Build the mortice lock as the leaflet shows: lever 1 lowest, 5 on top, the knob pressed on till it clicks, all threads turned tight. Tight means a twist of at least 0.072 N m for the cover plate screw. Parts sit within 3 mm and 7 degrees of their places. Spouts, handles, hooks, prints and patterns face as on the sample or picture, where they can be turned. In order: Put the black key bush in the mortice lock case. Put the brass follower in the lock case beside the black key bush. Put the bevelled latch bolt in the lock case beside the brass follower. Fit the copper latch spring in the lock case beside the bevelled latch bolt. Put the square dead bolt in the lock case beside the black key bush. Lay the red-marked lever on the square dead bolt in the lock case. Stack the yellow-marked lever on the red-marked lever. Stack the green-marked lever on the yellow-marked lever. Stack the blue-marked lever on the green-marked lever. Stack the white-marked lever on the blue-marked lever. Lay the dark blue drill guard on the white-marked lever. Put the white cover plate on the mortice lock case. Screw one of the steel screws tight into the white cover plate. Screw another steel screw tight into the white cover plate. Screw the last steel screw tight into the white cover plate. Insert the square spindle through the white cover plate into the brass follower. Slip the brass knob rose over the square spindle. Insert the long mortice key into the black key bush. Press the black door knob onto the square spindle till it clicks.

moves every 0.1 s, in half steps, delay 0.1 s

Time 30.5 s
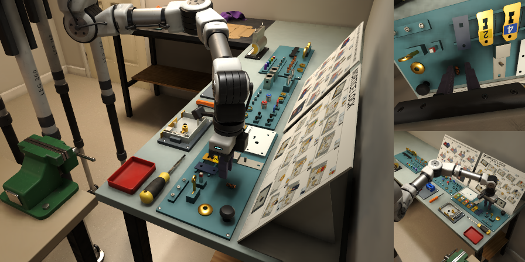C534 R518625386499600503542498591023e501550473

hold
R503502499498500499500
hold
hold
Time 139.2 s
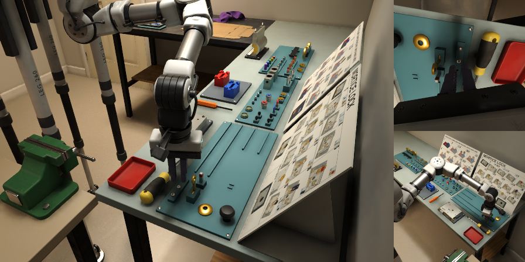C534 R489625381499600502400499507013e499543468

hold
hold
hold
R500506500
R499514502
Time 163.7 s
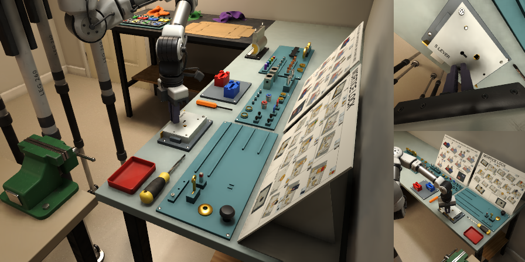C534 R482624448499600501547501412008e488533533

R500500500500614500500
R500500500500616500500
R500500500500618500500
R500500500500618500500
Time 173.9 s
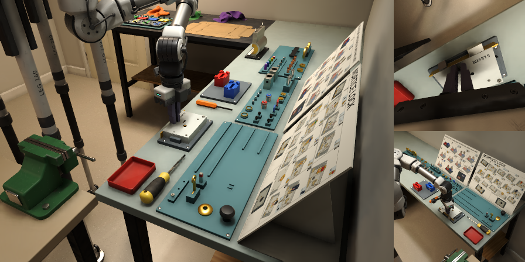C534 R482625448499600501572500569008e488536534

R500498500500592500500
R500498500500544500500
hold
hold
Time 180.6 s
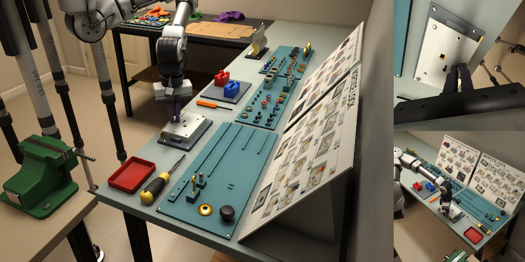C534 R482625448499600501401500488008e488534533

R500500500500618500500
R500500500500616500500
R500500500500616500500
R500500500499618502500
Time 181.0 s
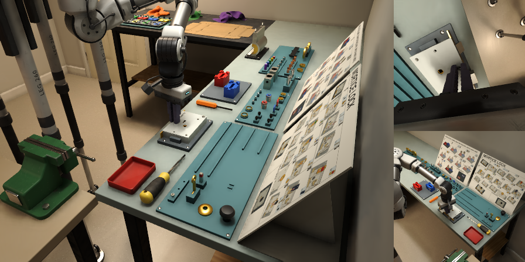C534 R482625448500600501427499568008e488535533

R500498500502618501500
R500498500500616500500
R500498500500616500500
R500498500500616500500
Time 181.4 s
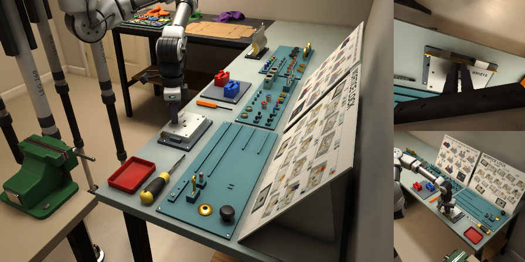C534 R482625448499600501505499600008e488535534

R500498500500618500500
R500498500500618500500
R500498500500616500500
R500498500500616500500
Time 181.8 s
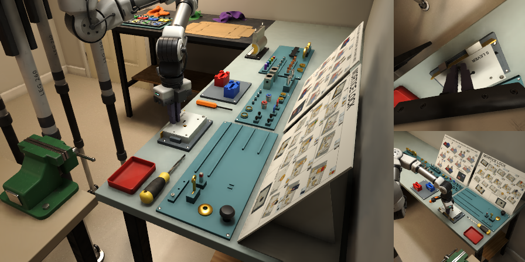C534 R482625448499600500579500561008e488536534

R500498500500592500500
R500500500500546500500
hold
hold
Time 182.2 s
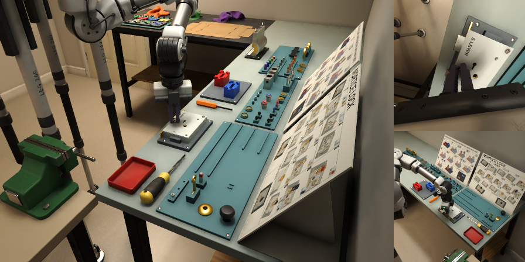C534 R482625448499600501599501513008e488536534

R500500500501502498510
R500500500500502500505
R500500500500500500500
hold
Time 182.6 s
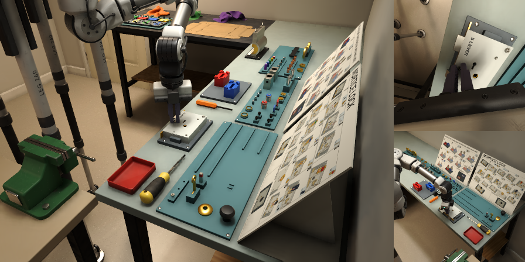C534 R482625448499600501599501512008e488536534

hold
hold
R501498498
R501488496
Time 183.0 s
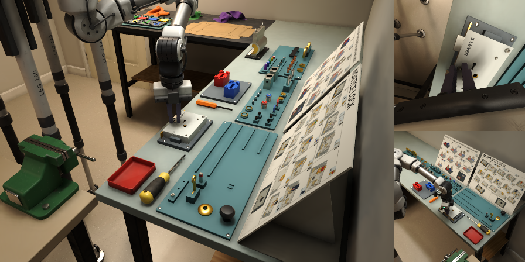C534 R482625448500600501599500513013e488536534

R500480489500498500500
R502480471500492500500
R504484450500480500500
R504492433500462500500
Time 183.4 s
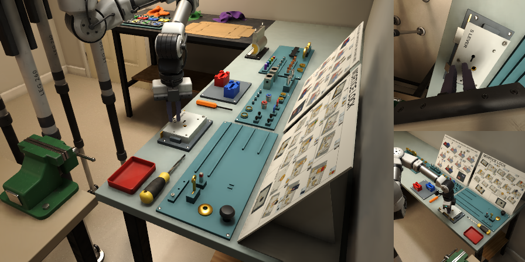C534 R482621444499600501599500517013e489534531

R505498425500442500500
R505500425500428500500
R505500429500418500500
R504502433500412500500
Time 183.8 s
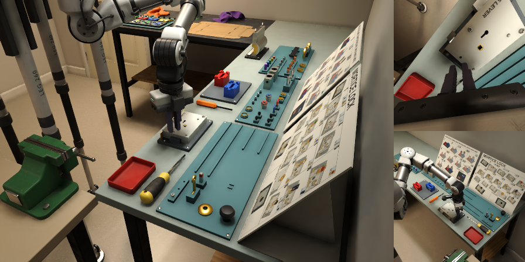C534 R483620428500600501581500559013e496534516

R504502438500410500500
R504502439498410499500
R505500442498408499500
R504500444500408500500
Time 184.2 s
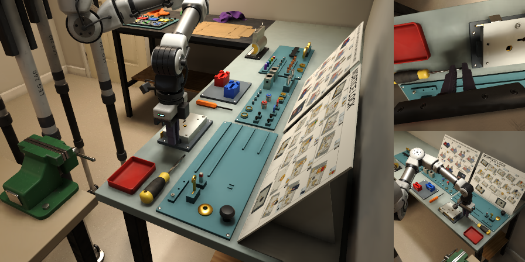C534 R483621415499600501527499596013e499534501

R502502443500408500500e505504442
R503502441500408500500e503506441
R506502440500408500500
R504502438499410497500
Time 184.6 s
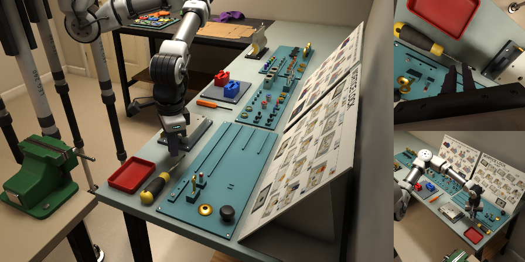C534 R484621402499600502460498591013e500535488

R503502435499412497500
R505502429498416499500
R504502427500422500500
R504506427500438500500
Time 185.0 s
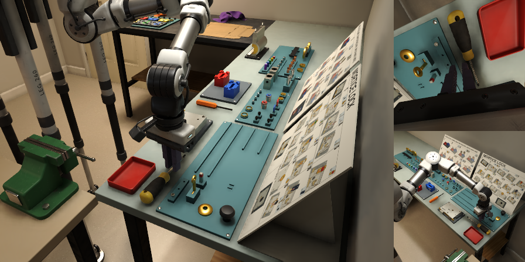C534 R485622388500600502413499549013e499535475

R505510431500458500500
R505516448498476499500
R503518465498490499500
R500512483
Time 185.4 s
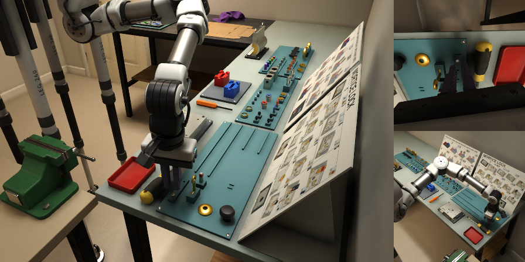C534 R486625375500600502403499523013e496538461

R500504496
hold
hold
R500508500
R500516500
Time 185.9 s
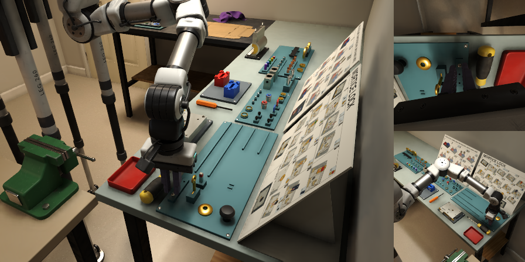C534 R486626373500600502403499523013e496539459

R500518500
R502514501
hold
R500502500
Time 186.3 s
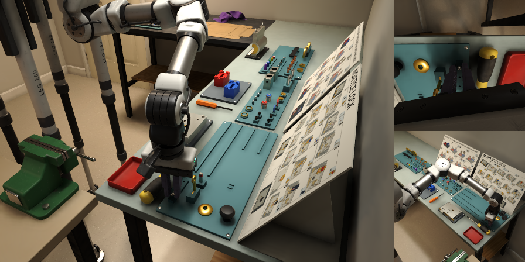C534 R486629374500600502403499523013e496541459

hold
hold
R500500500500500500487
hold
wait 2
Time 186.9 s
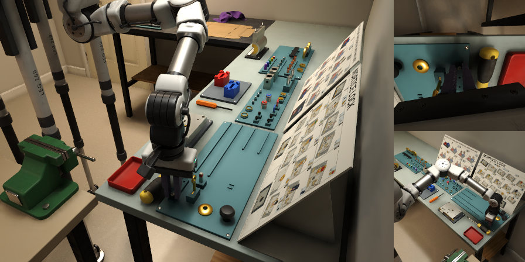C534 R486630374500600502403499523009e496541459

hold
hold
R500492500
R500482500
R499472508500498500500
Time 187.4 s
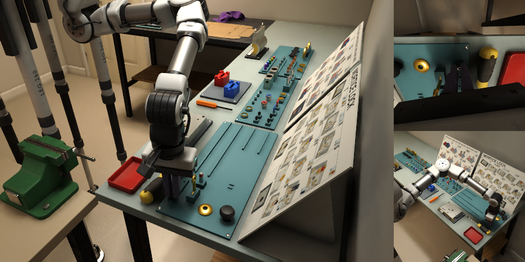C534 R486628373500600501403499523008e496541459

R498468523500494500500
R496472539500482500500
R495478554500466500500
R494484562500444500500
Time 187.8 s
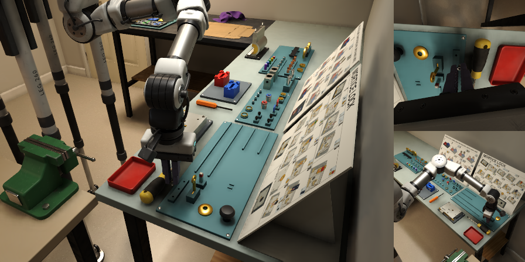C534 R485622379500600501401500513008e497536464

R496490562502426501500
R496496561502416501500e500474549
R496498556500410500500e505492553
R495496552500408500500e506498552
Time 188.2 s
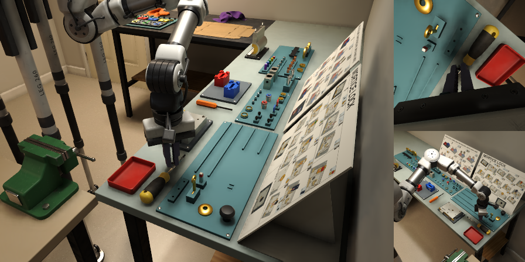C534 R484620393500600501409501458008e497529475

R496496550500406500500e508510552
R497498548500406500500e503502548
R497498548500406500500e500498545
R497498548502404501500e502506546
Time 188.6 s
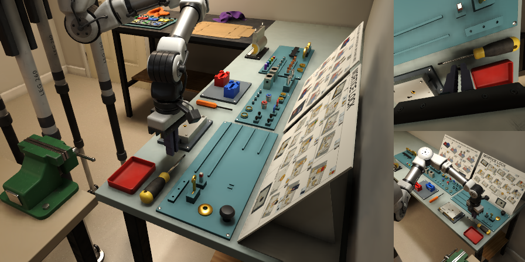C534 R484619403500600501457501410008e499530486

R497498548500404500500e499500549
R498498551500406500500e498506555
R497496552500408500500e496508554
R496498556500410500500e491496557
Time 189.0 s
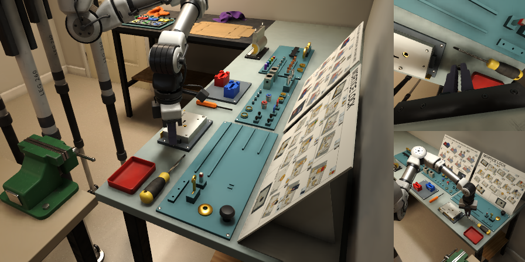C534 R483619414500600501526501403008e499530497

R494498560500414500500
R494500560501424503500
R496504561502440501500e483490556
R497510552500462500500e489518556
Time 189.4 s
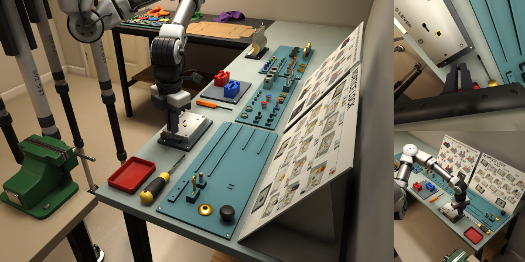C534 R482618427499600501576501435008e496528509

R498514540500482500500e496530545
R497514525502492501500e499520525
hold
R500502500500500500500
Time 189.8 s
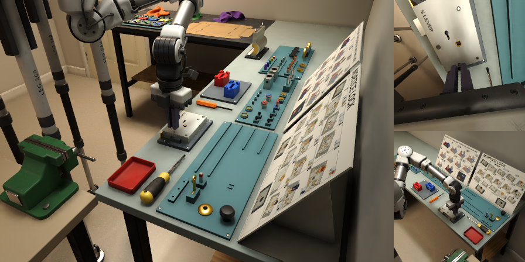C534 R482621434499600501584501446008e494532519

hold
hold
R500502500
R500506500
R500508500
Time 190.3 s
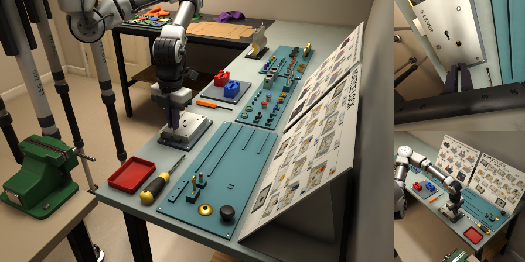C534 R482621434499600501584501446008e494532519

R500508500
R499506502
R501502503
R501500503
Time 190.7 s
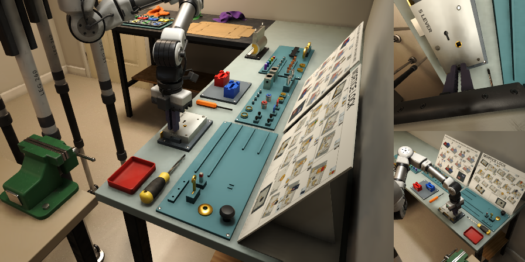C534 R482623434500600501584501446008e495533519

R501500503500506500500
R501502503500538500500
R500504500502568501500
R500504500503552499500
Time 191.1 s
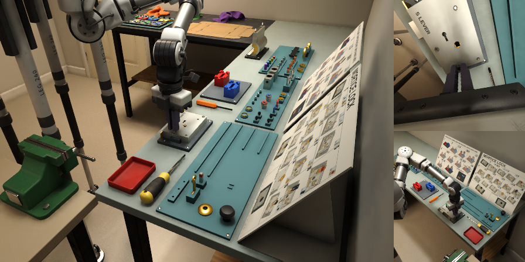C534 R482623434499600500577501436008e495533519

R500502500501520498500
R500500500500504500500
hold
hold
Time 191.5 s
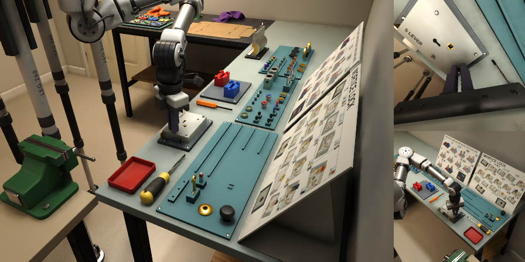C534 R482623434500600501560501420008e495534519

R500504500
R500510500500508500500
R500508500500550500500
R501504503500594500500
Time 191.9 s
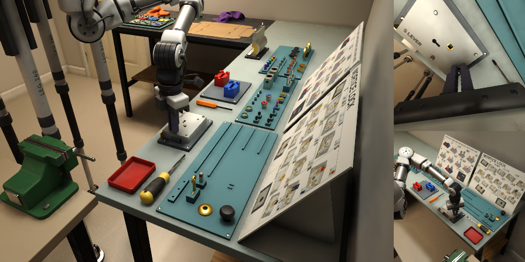C534 R482624434499600501558501419008e495534518

R502504501500616500500
R502504501500620500500
R500504500500620500500
R500504500500620500500
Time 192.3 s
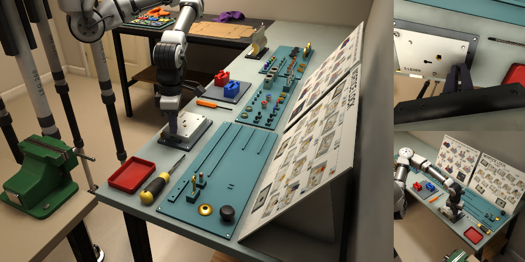C534 R482624434499600501485501401008e495535519

R500504500500622500500
R502504501500622500500
R500504500500620500500
R500504500500620500500
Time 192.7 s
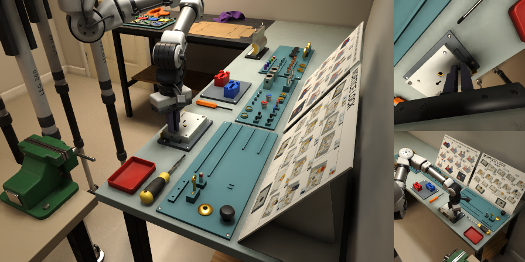C534 R482624434500600501414500450008e495536519

R500504500502622501500
R500504500502622501500
R500504500501622503500
R500502500499620502500
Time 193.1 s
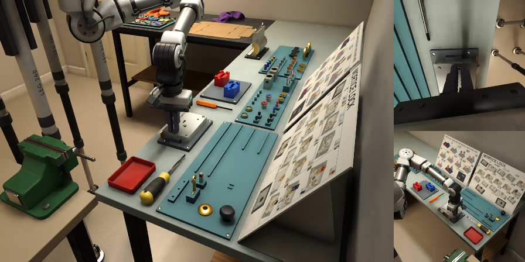C534 R482624434500600501407500536008e496537519

R500502500500620500500
R500502500500622500500
R500502500500622500500
R500502500500620500500e501512503
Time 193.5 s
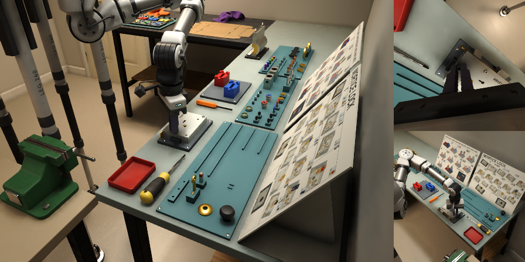C534 R482624434500600501469499595008e496538520

R499502502502620501500
R499502502502620501500
R499502502502620501500
R499502502500620500500
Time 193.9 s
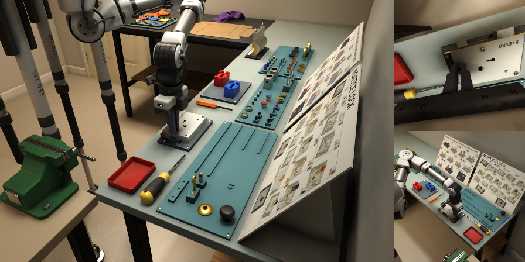C534 R482624434500600501555500583008e496540520

R499502502500620500500
R499502502502612501500
R499502502502570501500
R499502502500526500500
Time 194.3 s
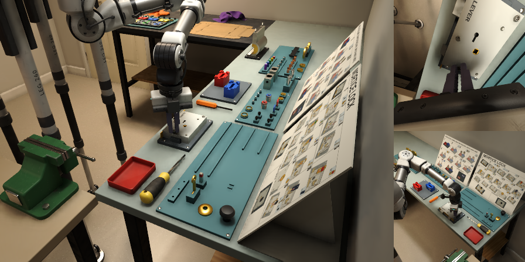C534 R482624434500600501599500512008e496540520

hold
hold
R499502502502498501510
R499502502502498501505
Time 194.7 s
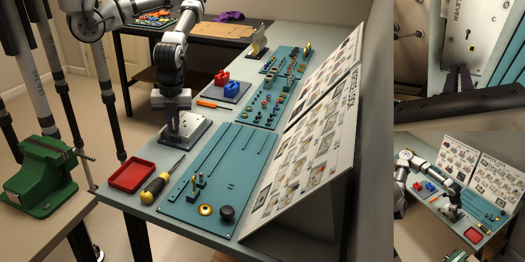C534 R482624434500600500600500500008e496540521

hold
hold
hold
hold
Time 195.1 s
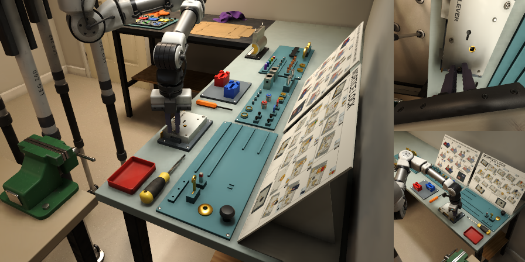C534 R482625434499600501600501500013e496540520

R500500500500492500500
R502500501500452500500
R503498499500408500500
R501498498500386500500
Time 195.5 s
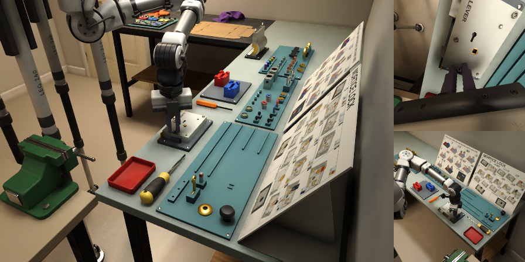C534 R482625434499600501597501524013e496540520

R500498500500382500500
R500500500500382500500e499502502
R500500500500382500500
R500500500500382500500
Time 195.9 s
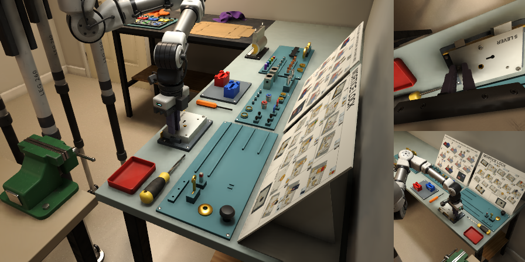C534 R482624434499600501544500590013e496539520

R500498500500382500500
R498500499500382500500
R500500500500382500500
R500500500500382500500e500500500
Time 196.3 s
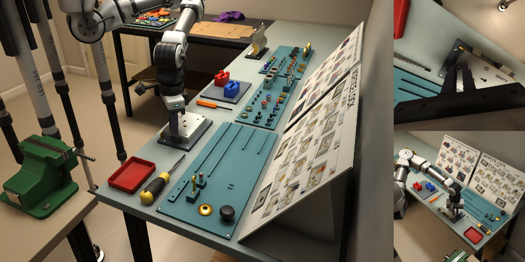C534 R482624434499600501459499591013e496538520

R500500500500382500500
R500500500500382500500
R500500500500382500500
R500500500500382500500
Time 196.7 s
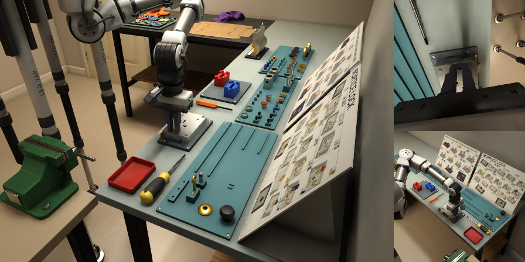C534 R482624434499600501403499526013e496538520

R500500500500384500500
R500500500500384500500
R500500500500382500500e500498500
R500500500500382500500
